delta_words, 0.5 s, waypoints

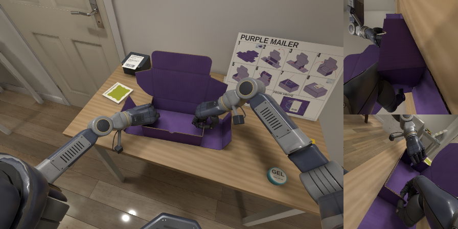R 122 559 368, -2 100 -9, -97 0 23, 0, tips 17 36 106, 20 50 108, 7 45 63, -10 42 56, -22 41 51. L -88 567 453, 16 58 80, -98 17 7, 0, tips 15 -38 106, 19 -51 108, 7 -45 63, -10 -43 56, -22 -42 51. Base. Head 12 52. Camera 1386, 0 79 62, 100 0 0

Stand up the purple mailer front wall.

R down 3 near 1 tipaway 0t502519488i504481485m500500500r500502499l500500500 L right 2 down 3 away 1 tipaway 5 tipright 1 open 1t505482489i505520482m500500500r500501500l501500500 B500500499
